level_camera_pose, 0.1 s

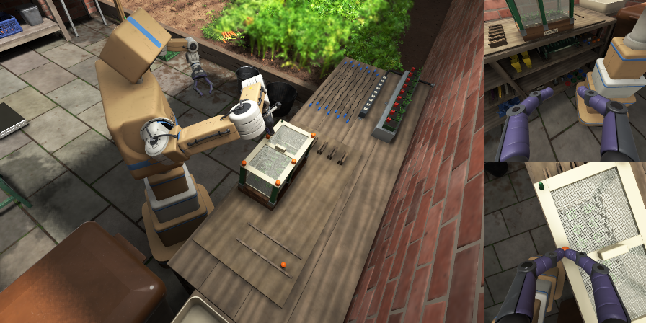R 157 813 809, 28 94 21, 54 3 -84, 0, tips 0 -9 146, 0 6 146. L -183 929 1239, 37 51 -77, -90 0 -43, 38, tips 0 28 146, 0 -27 146. Base. Camera 1073, 3 79 61, 100 -4 0
R539703452528594521554503416000t500500500i500500500 L454732560537551423410500457038t500500500i500500500 B500500500

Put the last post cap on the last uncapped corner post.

R539702452528594521554503416015t500492501i500510501 L454732560537551423410500457039i500500501
